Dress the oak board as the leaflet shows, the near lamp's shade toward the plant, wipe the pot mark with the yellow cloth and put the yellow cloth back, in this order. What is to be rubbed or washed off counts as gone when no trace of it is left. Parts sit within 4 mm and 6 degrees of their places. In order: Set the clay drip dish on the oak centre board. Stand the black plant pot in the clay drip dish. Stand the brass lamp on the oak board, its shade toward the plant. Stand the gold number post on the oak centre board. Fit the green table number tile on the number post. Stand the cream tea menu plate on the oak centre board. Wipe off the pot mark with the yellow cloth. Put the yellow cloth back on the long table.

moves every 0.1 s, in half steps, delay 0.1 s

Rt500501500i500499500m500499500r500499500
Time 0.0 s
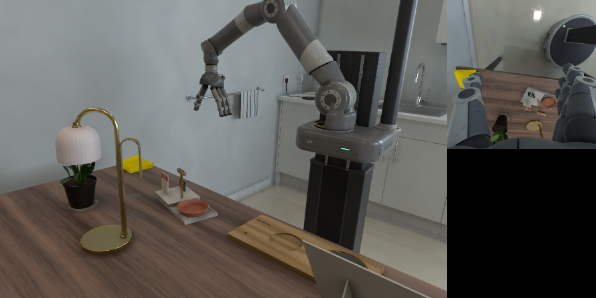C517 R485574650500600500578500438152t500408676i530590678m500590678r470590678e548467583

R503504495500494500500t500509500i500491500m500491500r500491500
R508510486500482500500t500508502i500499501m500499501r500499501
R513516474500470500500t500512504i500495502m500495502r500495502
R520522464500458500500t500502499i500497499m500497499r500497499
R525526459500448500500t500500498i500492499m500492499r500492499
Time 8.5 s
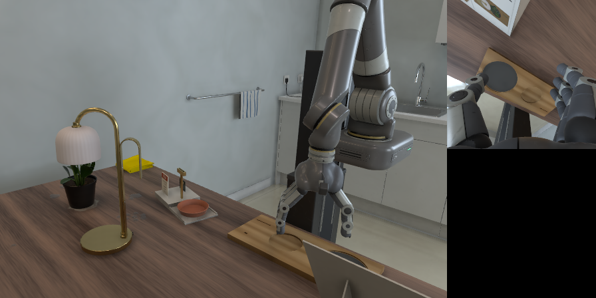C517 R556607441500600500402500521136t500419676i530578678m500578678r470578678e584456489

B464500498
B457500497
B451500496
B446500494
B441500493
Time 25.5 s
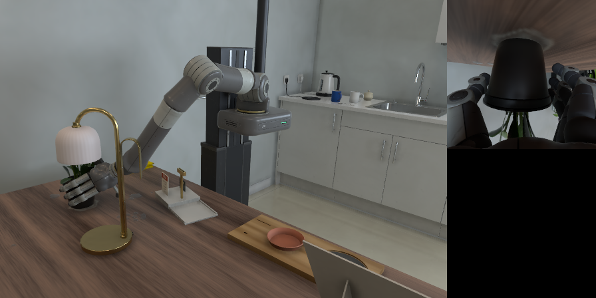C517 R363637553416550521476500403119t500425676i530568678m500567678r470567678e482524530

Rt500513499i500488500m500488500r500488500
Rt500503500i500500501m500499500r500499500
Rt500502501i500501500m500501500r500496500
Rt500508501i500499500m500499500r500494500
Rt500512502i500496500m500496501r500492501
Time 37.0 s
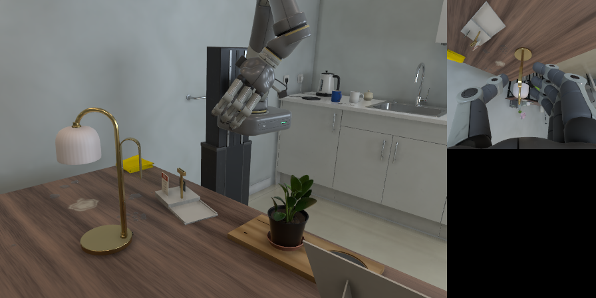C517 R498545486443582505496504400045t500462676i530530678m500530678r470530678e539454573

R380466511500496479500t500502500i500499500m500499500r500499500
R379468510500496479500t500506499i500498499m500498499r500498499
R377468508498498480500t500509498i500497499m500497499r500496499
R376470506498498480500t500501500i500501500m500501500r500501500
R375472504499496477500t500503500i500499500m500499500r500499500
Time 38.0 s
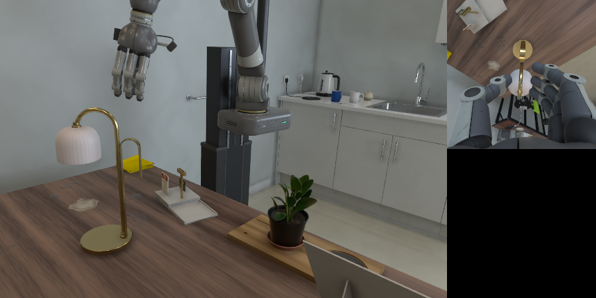C517 R431531489483599502503502400038t500468676i530529678m500529678r470529678e509460565

R408508502498498482500
R424512499499498484500
R439514499498498488500
R456512500499500492500
R481504500
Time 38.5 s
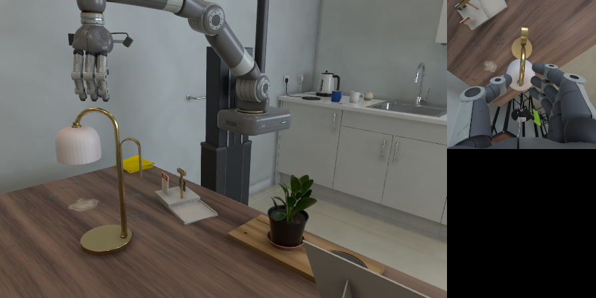C517 R409534489499600500505500400038t500468676i530529678m500529678r470529678e483479556

hold
hold
hold
hold
R501514497
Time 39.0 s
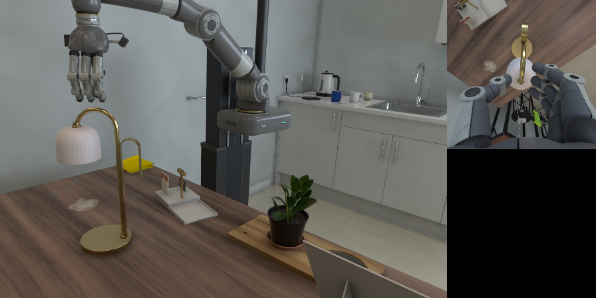C517 R407534489500600500505500400038t500468676i530529678m500529678r470529678e480483554

R503526497500502500500
R503538497500504500500
R503544497t500504500i500496500m500495500r500496500
R504540499t500511500i500490500r500490500
R502528499t500507500i500495500m500494500r500495500
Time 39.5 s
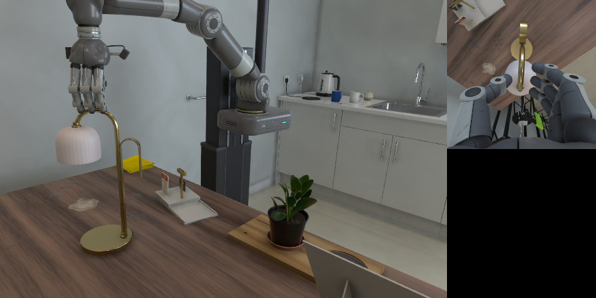C517 R408543488500600500503500400034t500470676i530527678m500527678r470528678e481482554

R500514500t500505500i500495500m500494500r500495500
Rt500504500i500497500m500495500r500496500
Rt500504499i500498499m500499499r500497499
Rt500511496i500494498m500496498r500494498
Rt500505500i500495500m500495500r500495500
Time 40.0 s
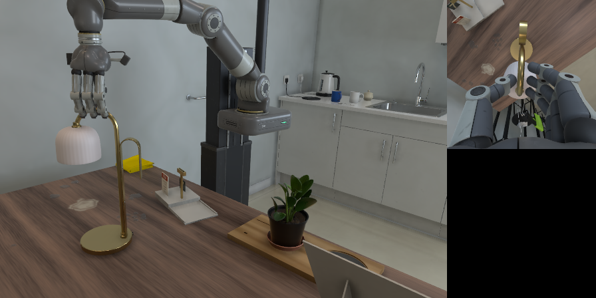C517 R408546488500600500503500400019t500479675i530520678m500521678r470520678e482481554

Rt500498501i500497501m500497501r500497501
Ri500498501m500497501r500497501
Ri500496500m500495500r500496500
Ri500495500m500495500r500495500
Ri500495500m500495500r500495500
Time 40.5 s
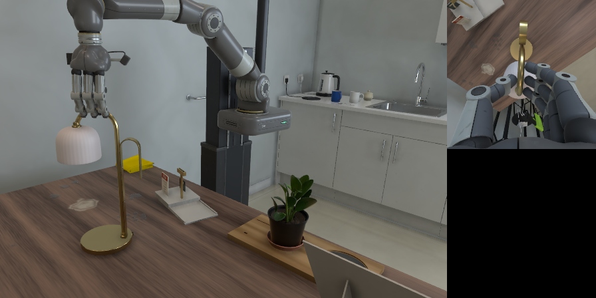C517 R408546488500600500503500400013t500479676i530514678m500515678r470514678e482481554

Ri500501500m500495500r500498500
Ri500501500m500495500r500500499
Rt500503499i500498499m500499499r500497499
Rt500513495i500492497m500494497r500492497
Rt500522490i500487495m500489494r500487495
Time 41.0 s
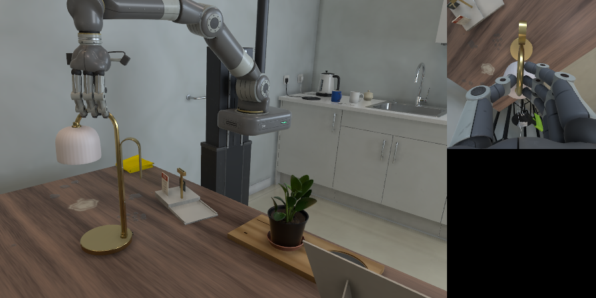C517 R408546488500600500503500400009t500479676i530513678m500511678r470512678e482481554

Rt500525488i500485494m500486494r500484494
R501498502500502500500m500487494
Rr500485494
hold
R501498502500500500500
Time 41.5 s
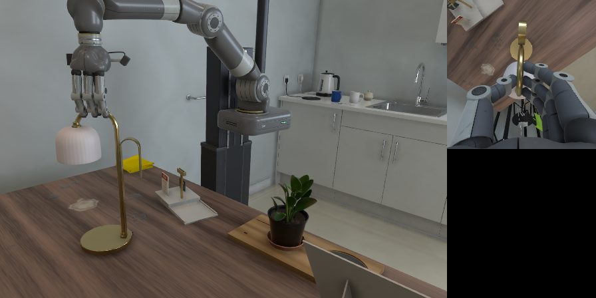C517 R408546488500600500503500400005t500481675i530511677m500509677r470511678e482481554

hold
hold
R498496494
R496494489
R495494485
